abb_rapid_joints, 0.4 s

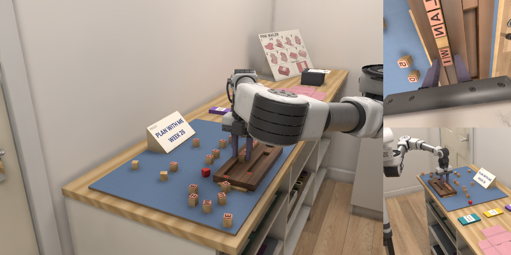R joints -65 100 86 132 80 86 25, 593 -12 48, 0 0 -100, -100 3 0, 31. Torso joints 585. Base. Camera 286 883 498, 44 -82 -36, -89 -46 -2
MoveAbsJ [-64.9,100.3,86.4,132.0,79.7,85.8,24.8], vmax, fine, tool0;
g_MoveTo 30.7;
Set_torso [585.2];
Set_base [0.0,0.0,0.0];

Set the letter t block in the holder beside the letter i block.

MoveAbsJ [-65.1,101.0,85.0,131.8,78.3,86.4,25.0], vmax, fine, tool0;
Set_base [-0.1,0.0,0.0];
